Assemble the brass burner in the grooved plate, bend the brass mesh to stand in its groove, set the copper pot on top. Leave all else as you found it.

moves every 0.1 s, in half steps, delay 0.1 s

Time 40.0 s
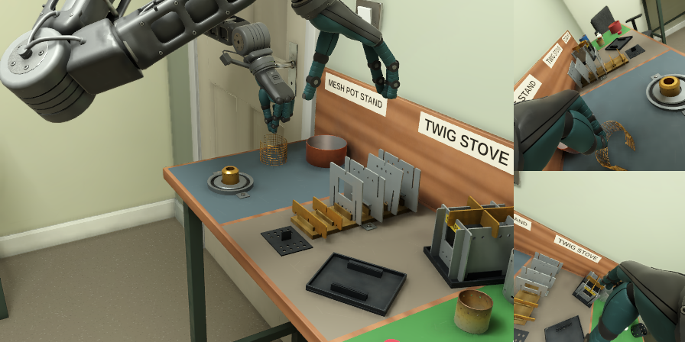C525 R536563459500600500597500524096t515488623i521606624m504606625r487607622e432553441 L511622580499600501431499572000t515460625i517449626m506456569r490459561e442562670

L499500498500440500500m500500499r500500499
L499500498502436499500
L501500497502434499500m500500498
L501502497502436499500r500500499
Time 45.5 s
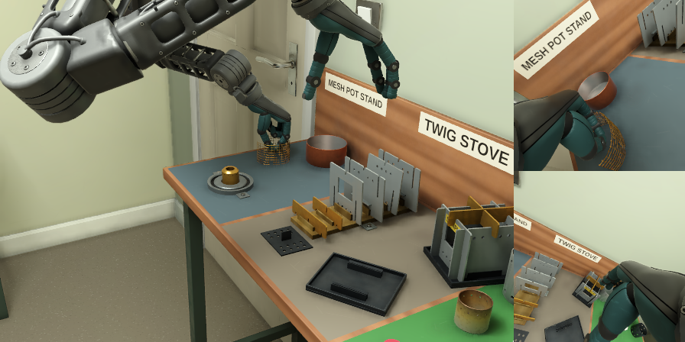C525 R536563459500600500597500524096t515488623i521606624m504606625r487607622e432554441 L513635578500600500403500476000t516458620i517448621m507456570r490460562e424579638

Lt499504503i498495503
Lt499498501i499500501
Lt500496501i500503501
Lt500496500i500504500
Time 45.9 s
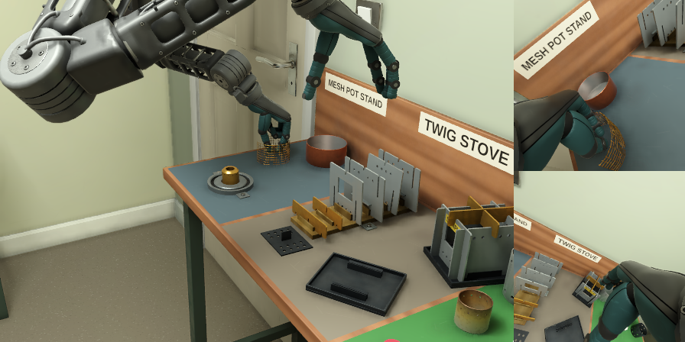C525 R536563459500600500597500524096t515488623i521606624m504606625r487607622e432554441 L513635578500600500403500476000t515462624i516443625m507456574r490460566e424579638

L500498500t500495500i500505500
L500486500t501496499i501505499
L500474500500498500500t502486495i503514495m500500498r500500498
L500464500500488500500t503475489i505524488m500500497r500500497
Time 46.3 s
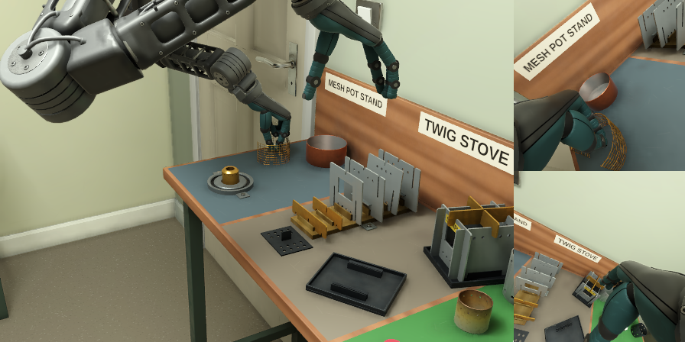C525 R536563459500600500597500524096t515488623i521606624m504606625r487607622e432554441 L513633578500600500403500475000t515459625i516447626m507456574r490460566e424579638

L500458500500480500500t501485494i502515494m500500497r500500497
L496460506500474500500t500495498i500505498m500500497r500500497
L494464514502472499500t501498499i501502499m500500497r500500497
L491474522502472499500i501502499m500500497r500500497
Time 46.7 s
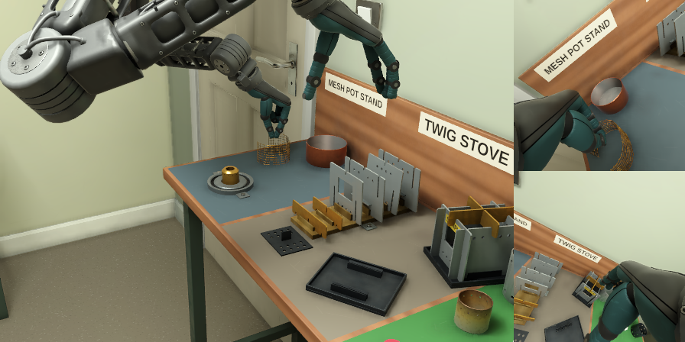C525 R536563459500600500597500524096t515488623i521606624m504606625r487607622e432554441 L512624579500600500408500461000t514458624i516447625m507456570r490460562e423580634

L492484524500470500500m500500497r500499498
L495494516500460500500e497506463
L497498504501448502500r500499500e506508441
L499500498503446501500m500500501r500500501
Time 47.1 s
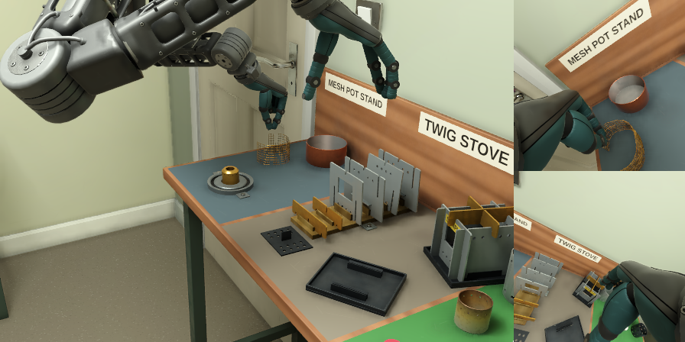C525 R536563460500600500597500524096t515488623i521606624m504606625r487607622e432554441 L511622583500600499422500438000t514458624i517446625m507456567r490459559e421581628

L499500498502454499500
L500500500502474499500
hold
hold
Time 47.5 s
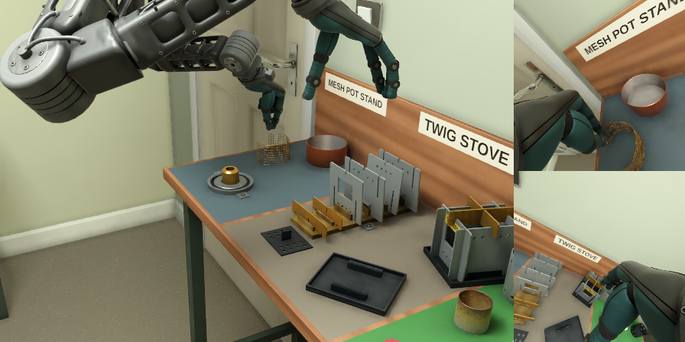C525 R536563459500600500597500524096t515488623i521606624m504606625r487607622e432554441 L510621583500600500442500419000t514458624i517446625m507456568r490459560e422582617

hold
Lt501498499i500502500
Lt500505501i499493502m500501505r500500501
Lt500520503i499477504m499501523r500506514
Lt499540503i500464502m498474549r498489547
Lt501545499i503462498m498450549r497458559
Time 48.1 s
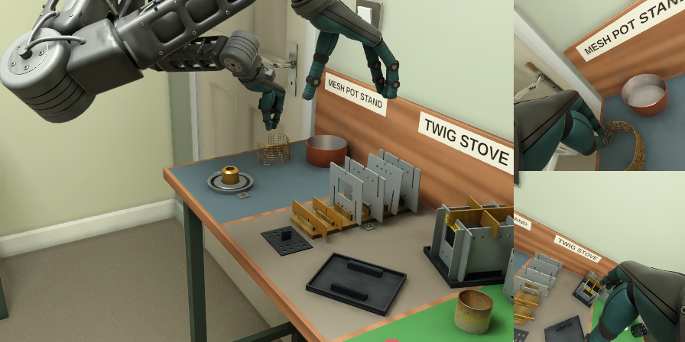C525 R536563459500600500597500524096t515488623i521606624m504606625r487607622e432554441 L511621583500600500441500419001t515464625i516438628m506458576r490461564e422582617

Lt501533496i505469495m499440531r497431543
Lt501520496i502482496
Li502491497m500481500
Lm500493500r500490498
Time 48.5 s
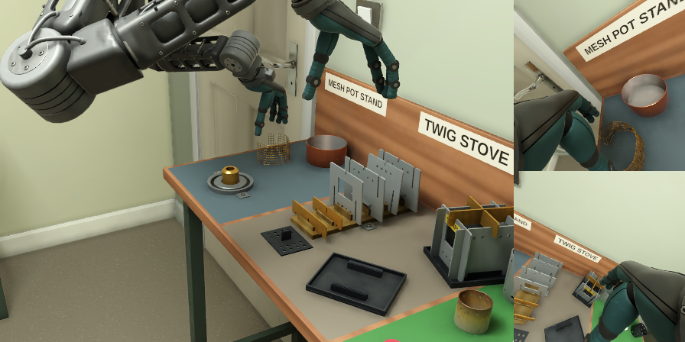C525 R536563459500600500597500524096t515488623i521606624m504606625r487607622e432554441 L511621583500600500441500419095t515508624i520397625m504400626r487403623e422582617

Lt500501500
L504504498t500496501i501500500m500501500r501500500
L512520487498500501500t500497501i501498500r500502500
L516536478r500502500
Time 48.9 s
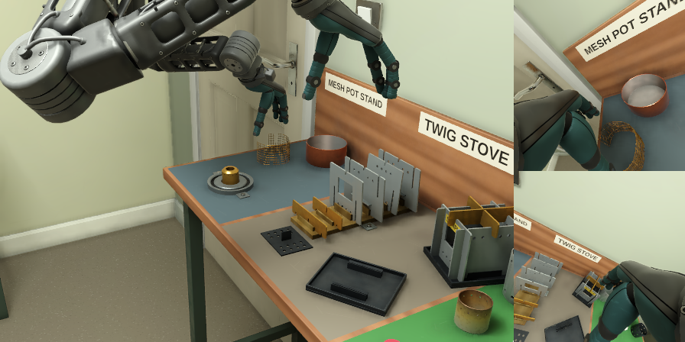C525 R536563459500600500597500524096t515488623i521606624m504606625r487607622e432554441 L511622583500600500441500419096t515512623i521398625m504394626r487393621e422582617

L510544484
L504542494
L499526503
hold
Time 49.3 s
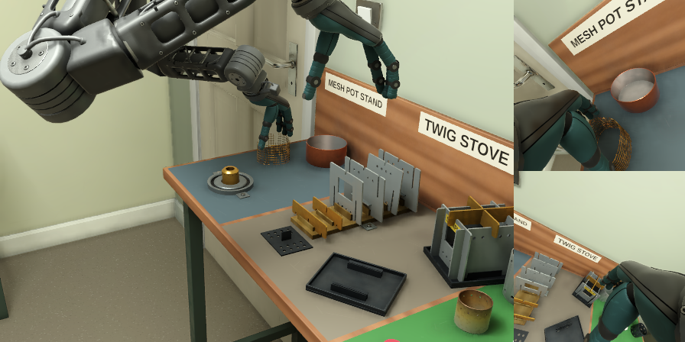C525 R536563459500600500597500524096t515488623i521606624m504606625r487607622e432554441 L513630580499600500441499419096t515510624i521396625m504396625r487396621e424582614

hold
hold
Lt500495501i500507501m500505500r500505500
hold
Lt500494500i500506500m500505500r500505500
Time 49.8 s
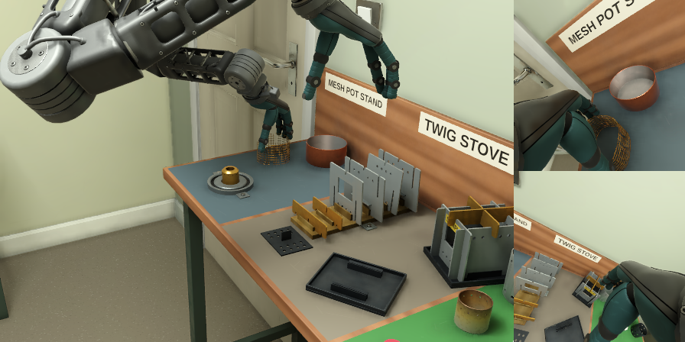C525 R536563459500600500597500524096t515488623i521606624m504606625r487607622e432554441 L513631580500600500441499419096t515509624i521398625m504397625r487397621e424582614

Lt500496500i500504500m500505500r500505500
Lt500496500i500504500m500505500r500505500
Lt500496500i500505500m500505500r500505500
Lt500498500m500505500r500505500
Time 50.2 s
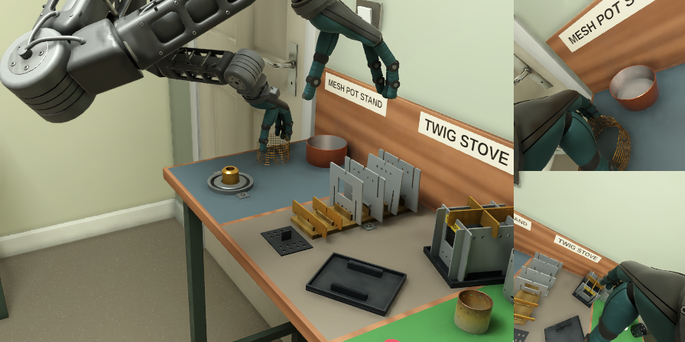C525 R536563459500600500597500524096t515488623i521606624m504606625r487607622e432554441 L513631580499600500441499419083t515502625i521406626m504404625r487404621e424582614

Li499500500m500501500r500505500
Lt500496501i500499500
Lt499494501i500501500m500501500r500503500
hold
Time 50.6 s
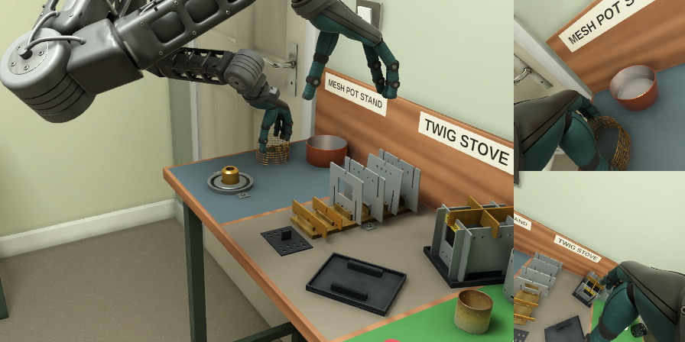C525 R536563459500600500597500524096t515488623i521606624m504606625r487607622e432554441 L513631580499600500441499419082t516502624i521406625m504405625r487410621e424582614

Li500503500
hold
L500496500
L502484499
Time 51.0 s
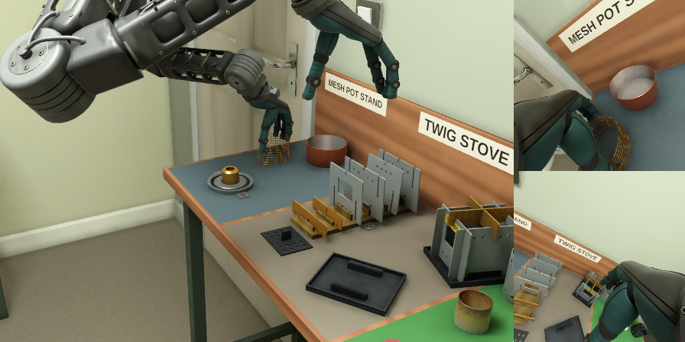C525 R536563459500600500597500524096t515488623i521606624m504606625r487607622e432554441 L513631580499600500441499419081t515501625i521407625m504404625r487411621e424582614

L501466497500502500500
L499442498499508498500e502500513
L495428494500516500500t501496500e502500517
L480438470500522500500e497500508
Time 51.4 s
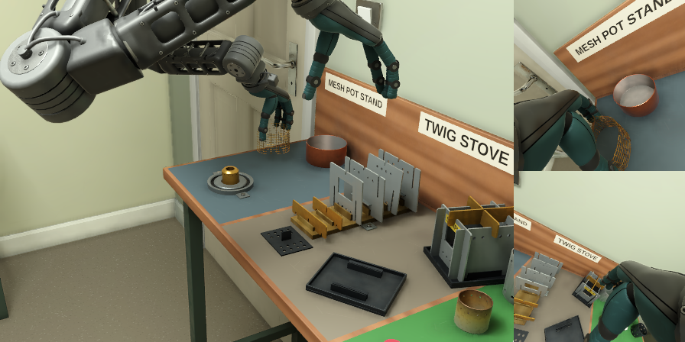C525 R536563459500600500597500524096t515488623i521606624m504606625r487607622e432554441 L513622580500600499438500422081t515501625i521407625m504404625r487411621e424582615

L461458441500524500500
L448480423500526500500
L444494416500526500500
L443500414500526500500
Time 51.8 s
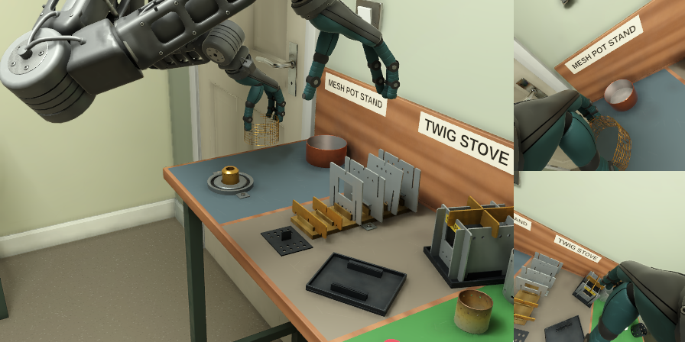C525 R536563459500600500597500524096t515488623i521606624m504606625r487607622e432554441 L504614567500600500425500434081t516501624i521407625m504405625r487411621e422582615

L443502414500526500500
L443502414500528500500e492498484
L448508419500526500500e495498487
L463536445500522500500
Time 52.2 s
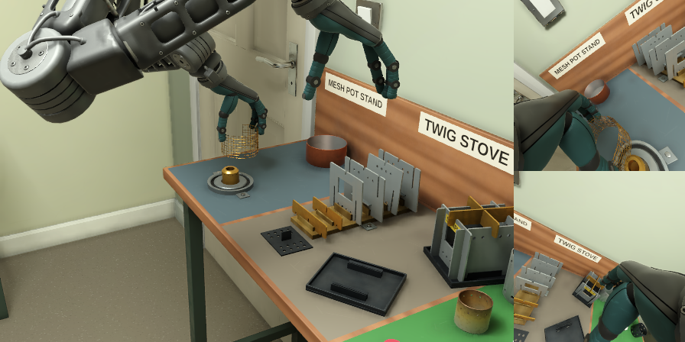C525 R536563459500600500597500524096t515488623i521606624m504606625r487607622e432554441 L492614548500600500413500451081t516501624i521407625m504405625r487411621e419581611

L479560468498516501500
L492560488498508501500
L496544497
L498522501
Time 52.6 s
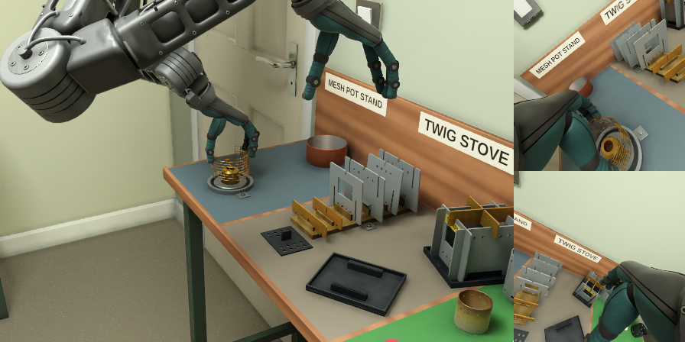C525 R536563459500600500597500524096t515488623i521606624m504606625r487607622e432554441 L488625542500600500409500459081t516501624i521407625m504405625r487411621e418581611

L501506502
hold
hold
L498500501
L498502501
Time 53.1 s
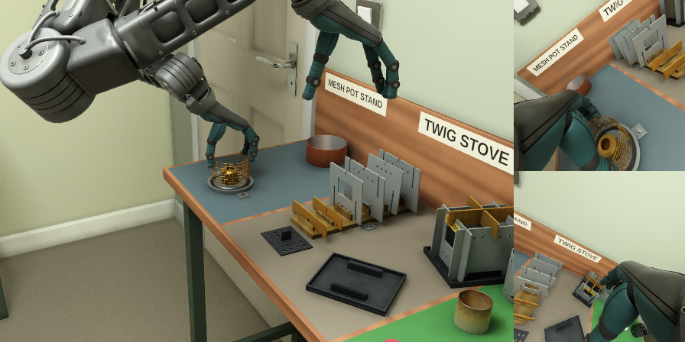C525 R536563459500600500597500524096t515488623i521606624m504606625r487607622e432554441 L488627542500600500409500459081t516501624i521407625m504405625r487411621e418581611

L496504502
L497508504
L498510501
L500510500
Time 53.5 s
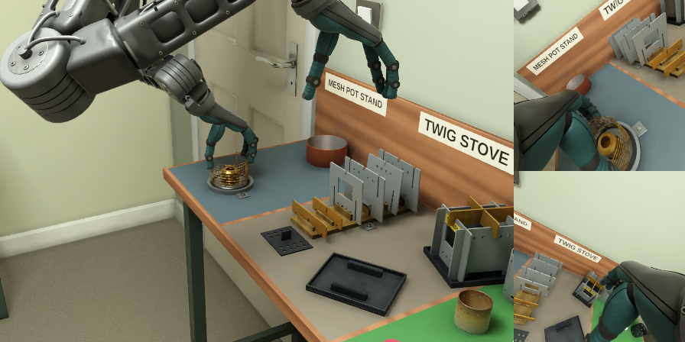C525 R536563459500600500597500524096t515488623i521606624m504606625r487607622e432554441 L488628543500600500409500459081t516501624i521407625m504405625r487411621e418581612

L502508499
L500508500
L500508500
hold
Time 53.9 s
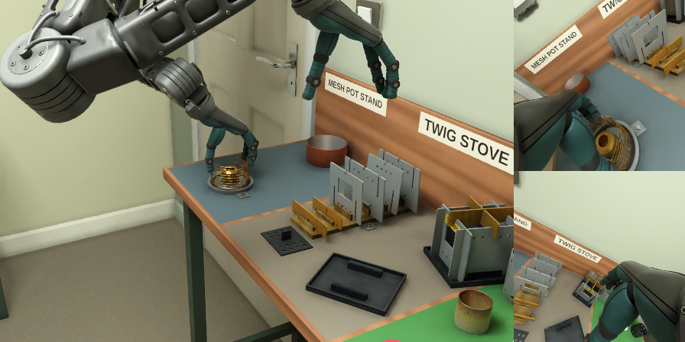C525 R536563459500600500597500524096t515488623i521606624m504606625r487607622e432554441 L488630543500600500409500459080t516501624i521407625m504405625r487411621e418581612

hold
Lt499496501
hold
L498502501
L496504502
hold
L498504501
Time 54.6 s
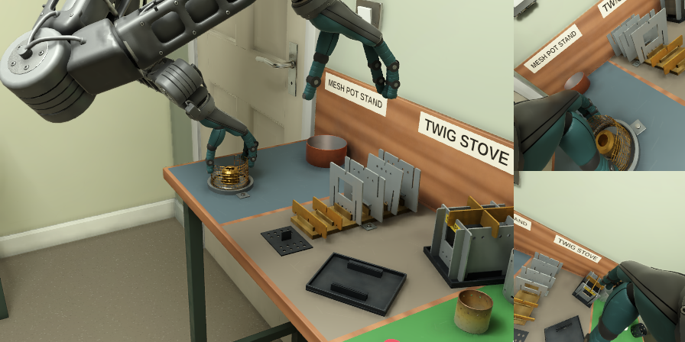C525 R536563459500600500597500524096t515488623i521606624m504606625r487607622e432554441 L488630543500600500409500459080t516501625i521407625m504405625r487411621e418581612

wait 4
L498502501
L496504502
L496506502t498496500
hold
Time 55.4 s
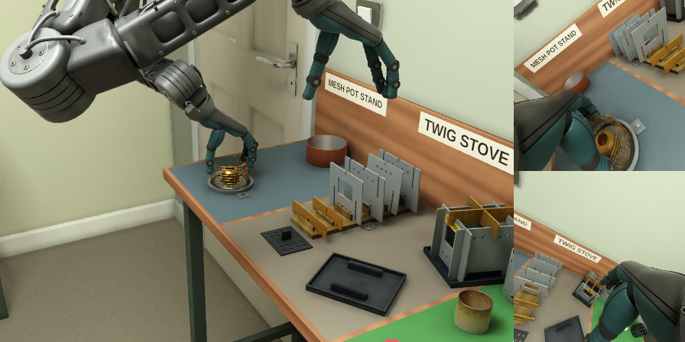C525 R536563459500600500597500524096t515488623i521606624m504606625r487607622e432554441 L488631543500600500409500459080t516501625i521407625m504405625r487411621e417581612

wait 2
Lt499498500
L498500501t500499500i500501500m500501500
Lt500501500i500499500m500499500r500499500
L499496498t500503500i500496500m500496500r500496500
L499486498t500506500i500493500m500494500r500493500
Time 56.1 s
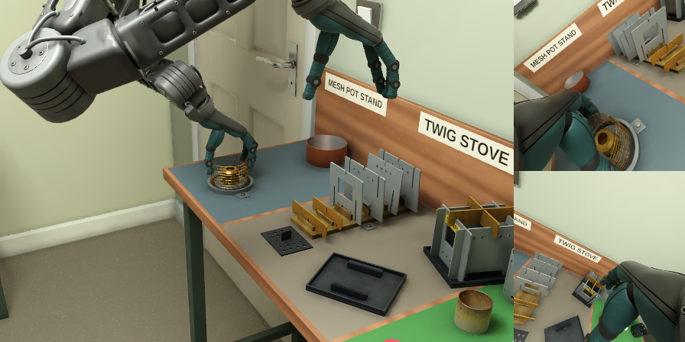C525 R536563459500600500597500524096t515488623i521606624m504606625r487607622e432554441 L487631543500600500409500459082t516502624i522406625m504404625r487411621e417581612

L502476499t500510499i500489499m500490500r500486500
L500468500i500492499r500489500e504502503
L502466499t499504499m500496500r500492500
L502478499i499500500r500495500
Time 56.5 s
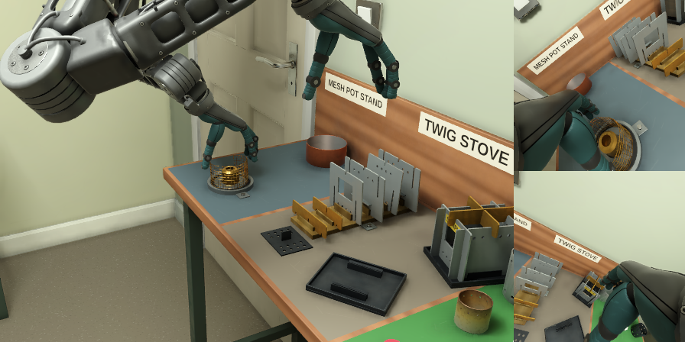C525 R536563459500600500597500524096t515488623i521606624m504606625r487607622e432554441 L487627543500600500409500459096t516511623i522394624m504394625r487398622e417581612

L500492500r500497500
hold
hold
L500496500t500495501i500508501m500506500r500506500
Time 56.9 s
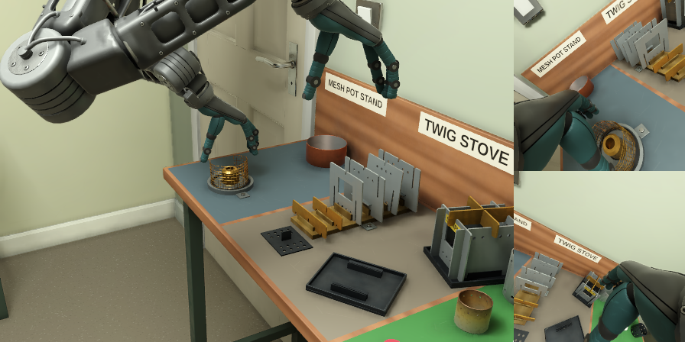C525 R536563459500600500597500524096t515488623i521606624m504606625r487607622e432554441 L487624543500600500409500459096t515512623i521394624m504394625r487393622e417581612

L502490499t500489501i500516501m500512500r500512500
L501486497t500485501i500514501m500512500r500512500
L502486495t500487500i500512500m500512500r500512500
L504492489t500488500i500512500m500512500r500512500
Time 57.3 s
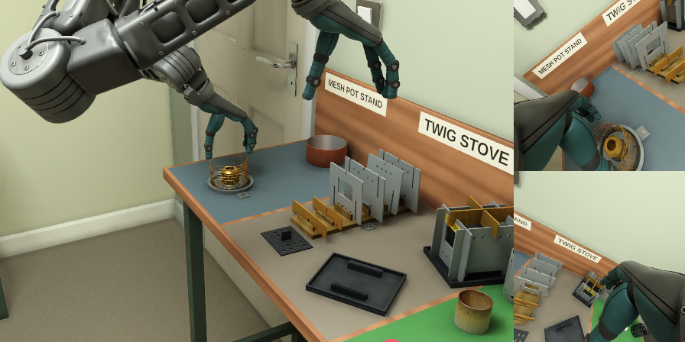C525 R536563459500600500597500524096t515488623i521606624m504606625r487607622e432554441 L487622543500600500409500459077t515499624i521409625m504406625r487405622e417581612

L504498487t500488500i500511500m500512500r500512500
L504500485t500487500i500512500m500512500r500512500
L504500487t500489500i500505500m500512500r500511500
L505502488t500498500i500505500m500505500r500505500
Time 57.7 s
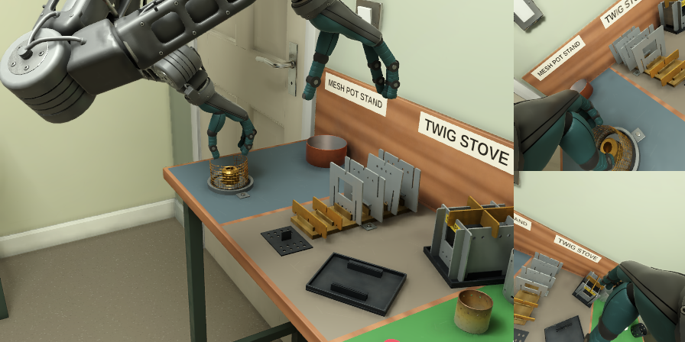C525 R536563459500600500597500524096t515488623i521606624m504606625r487607622e432554441 L488621540500600500409500459047t515484624i521424626m504421625r487420622e418581609

L503502492t500498500m500504500r500504500
Lm500501500
L501500497t501489498i500506499m500504499
Lt500497500i500502500m500501500
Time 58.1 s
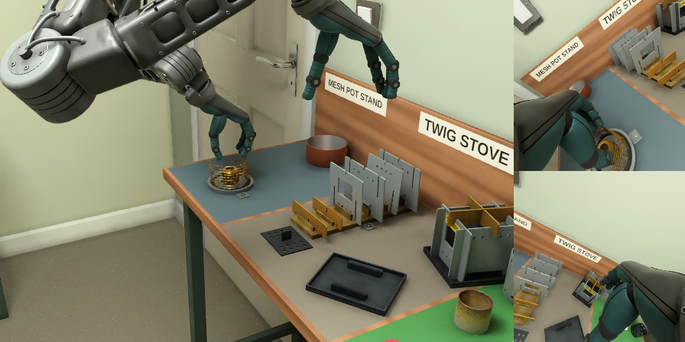C525 R536563459500600500597500524096t515488623i521606624m504606625r487607622e432554441 L489621538500600500409500459040t515481624i521427626m504426625r487426622e419581607

Lt499500500i500499500
Lt499504501
L501504502
L501510502t500501500
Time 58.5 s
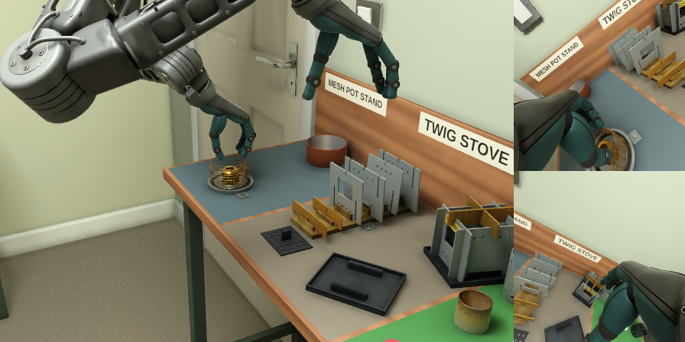C525 R536563459500600500597500524096t515488623i521606624m504606625r487607622e432554441 L489621538500600500409500459037t515479624i521427625m504427625r487426622e419581607

L503512501
L502512499
L502510499
L500510500
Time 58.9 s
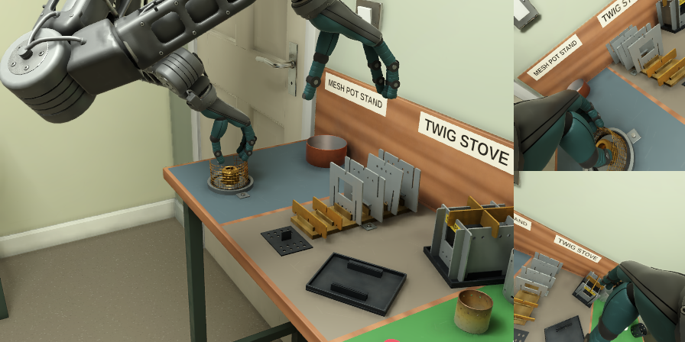C525 R536563459500600500597500524096t515488623i521606624m504606625r487607622e432554441 L489624538500600500409500459037t515480624i521427625m504427625r487426622e419581607

L501508497
L502506495
L502508495
L502510495
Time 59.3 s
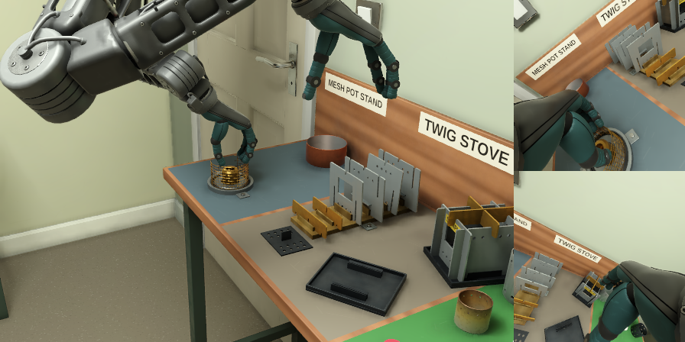C525 R536563459500600500597500524096t515488623i521606624m504606625r487607622e432554441 L490625538500600499409500459037t514479624i521427625m504427625r487426622e420581607

L500498500
hold
hold
hold
